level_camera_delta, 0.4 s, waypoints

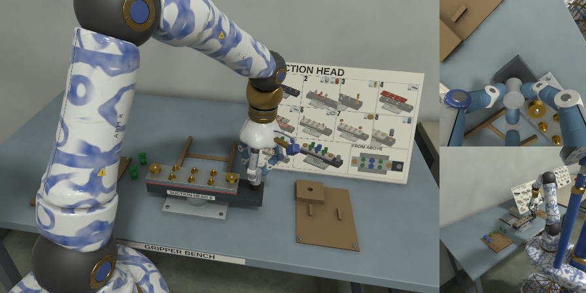R 94 521 613, 0 100 1, -98 0 -18, 21, tips 0 -17 146, 16 10 145, -17 9 145. Base. Camera 1494, 1 59 81, 100 -1 0

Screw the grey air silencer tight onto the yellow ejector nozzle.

R500500500500501501486t500511495i485491492m514492493 B500500500
